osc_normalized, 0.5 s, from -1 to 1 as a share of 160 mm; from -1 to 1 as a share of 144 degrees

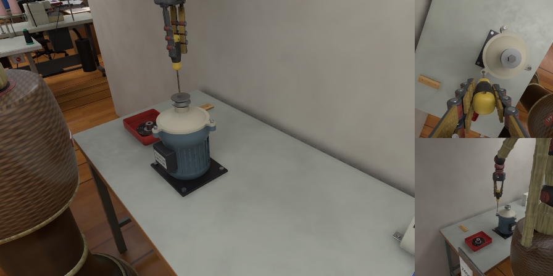R 546 4 380, 0 0 -100, -76 -65 0, 31. Base. Camera 278 -806 623, 33 76 -55, 90 -43 -5

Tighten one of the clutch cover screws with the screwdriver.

[0.016, 0.027, 0.000, 0.002, 0.003, 0.427, 1.00, 0.000, 0.000, 0.000]
